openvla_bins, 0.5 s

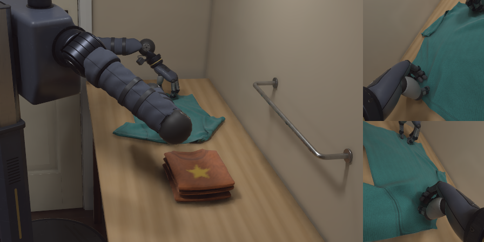R -57 42 1763, -6 88 47, 62 -34 71, 13, tips 15 35 123, 21 63 125, 4 63 125, -13 58 122, -28 60 109. L -63 -106 2048, -5 89 44, -94 -20 29, 18, tips 15 -31 124, 21 -64 126, 4 -63 125, -13 -58 122, -28 -60 109. Camera 864, 7 -89 -46

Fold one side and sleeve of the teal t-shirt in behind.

122 131 124 128 128 128 39 128 128 128 128 128 128 128 128 128 128 128 128 128 128 128 122 128 130 128 128 128 48 128 128 128 128 128 128 128 129 128 128 129 128 128 129 128
